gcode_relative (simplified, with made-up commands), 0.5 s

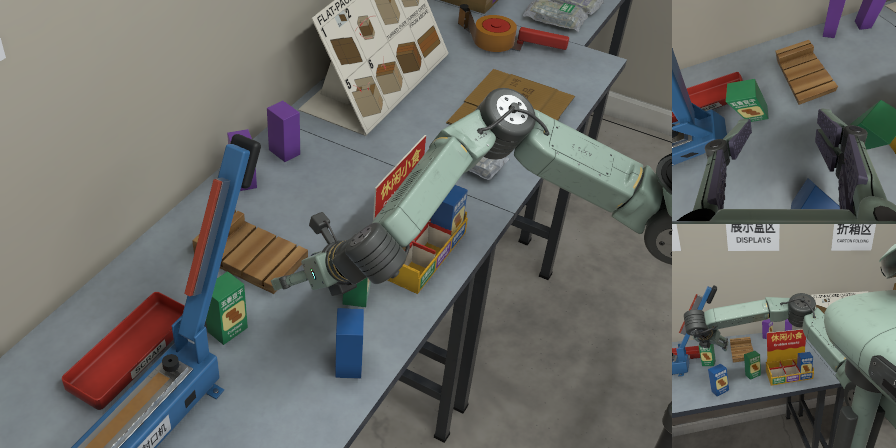R 744 408 978, 68 -18 -71, -35 -93 -10, 78. Base. Camera 127 1309 2098, 38 -63 -68, -85 -53 1

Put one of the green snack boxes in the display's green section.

G91 G1 X41.1 Y63.0 Z-15.8 A-7.6 B-4.3 C7.4 S78.4
